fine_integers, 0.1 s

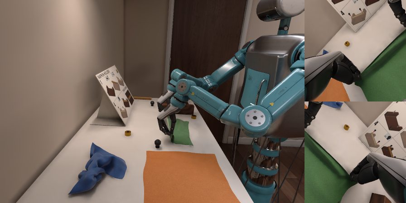R 523 -119 45, -24 0 -97, 97 6 -24, 0, tips 13 40 125, 19 50 125, 4 50 125. L 524 99 46, -24 0 -97, -97 7 24, 0, tips 14 -37 125, 19 -51 126, 3 -48 125. Base. Camera 605 895 436, 0 -95 -30, -100 -2 4
52266,-11948,4541,-20203,-21537,2468,0,1266,3988,12489,1887,5036,12550,367,4955,12516,52362,9924,4592,20138,-21629,-2445,0,1398,-3729,12466,1853,-5103,12562,327,-4786,12462,0,0,0

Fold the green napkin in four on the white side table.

52908,-11896,2906,-20121,-21441,2654,0,1694,6020,11752,1934,3591,11941,446,4357,12198,53023,9947,2988,20022,-21536,-2567,0,1691,-5669,11753,1935,-3715,11984,415,-4374,12256,-3,2,0
